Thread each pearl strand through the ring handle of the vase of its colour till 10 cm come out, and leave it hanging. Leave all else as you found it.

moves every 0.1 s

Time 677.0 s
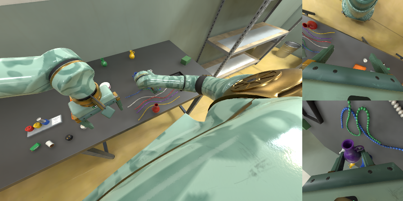C557 R495631378510569572446564446047e561587328 L456592290499600500422499437110e401517249

R512496503498491483500
R512497503498491483500
R512497503497491483500
R513498503497491483500
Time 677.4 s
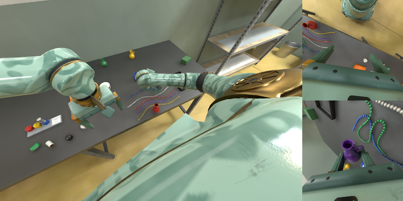C557 R500630380518568571471573438047e562584330 L456592290499600500422499437110e401517249

R513498503497492483500
R513498502497492483500
R512499502496492484500
R513500503496491483500
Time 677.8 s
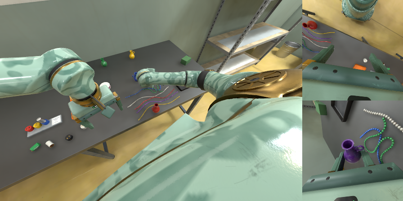C557 R505629381525566570498573432047e563582331 L456592290499600500422499437110e401517249

R513500503496491483500
R513500503495492484500e502492505
R513501503495492484500
R512501503495492484500
